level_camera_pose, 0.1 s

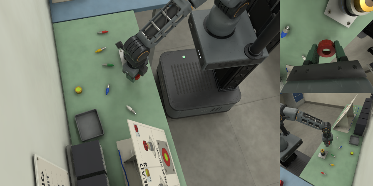R 32 958 487, 1 100 1, 63 -1 77, 45. Camera 1009, 5 92 39, 100 -5 0
R508740372501600501563499577045

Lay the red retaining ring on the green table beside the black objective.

R508743372500600500566500575035
